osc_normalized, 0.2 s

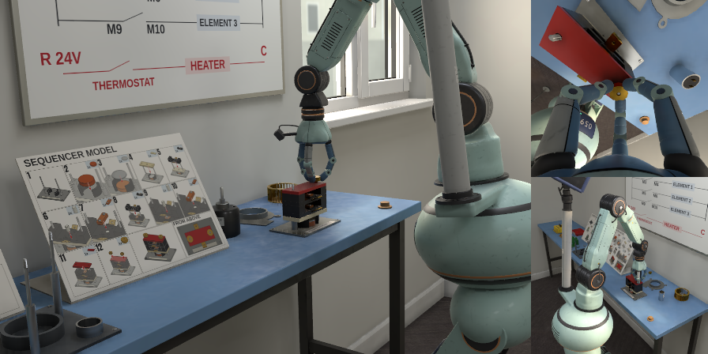R 345 63 125, 0 0 -100, 27 -96 0, 21, tips 0 -18 145, 16 5 146, -16 11 146. Base. Camera -562 1434 445, 60 -77 -19, -79 -61 -4

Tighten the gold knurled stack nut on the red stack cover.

[0.000, 0.000, 0.000, -0.001, -0.001, 0.197, 0.64, 0.000, -0.036, 0.008, 0.049, 0.011, 0.008, -0.039, 0.034, 0.008, 0.000, 0.000, 0.000]
